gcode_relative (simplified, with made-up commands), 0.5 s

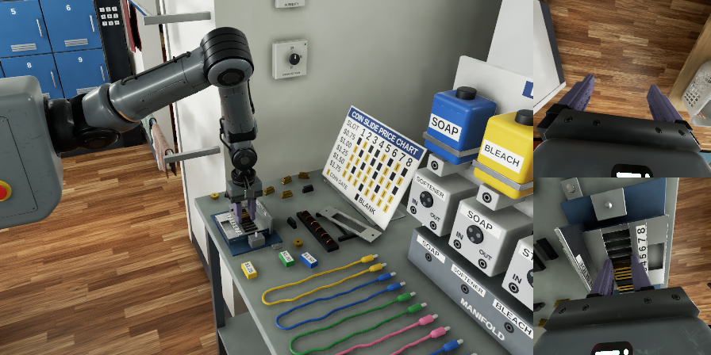R 61 -599 46, 0 0 -100, -4 100 0, 31. L 579 58 34, 0 0 -100, 0 100 0, 94. Base. Camera -916 -289 786, 80 -31 -51, -37 -93 -1

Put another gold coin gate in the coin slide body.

T1 G91 G1 X0.3 Y0.0 Z-0.6 A0.0 B0.0 C0.0 S46.4
